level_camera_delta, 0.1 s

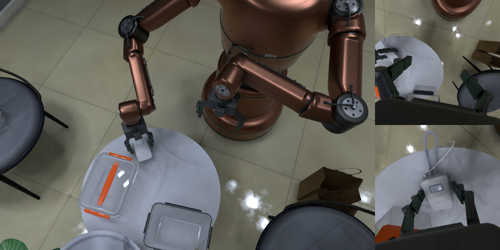R -200 1270 519, 6 98 -16, 93 0 37, 84. L 131 995 509, 0 100 0, 93 0 -37, 138. Camera 1293, 1 90 45, 100 -1 0

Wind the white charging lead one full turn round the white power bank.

R501500500500500500471 L500500500
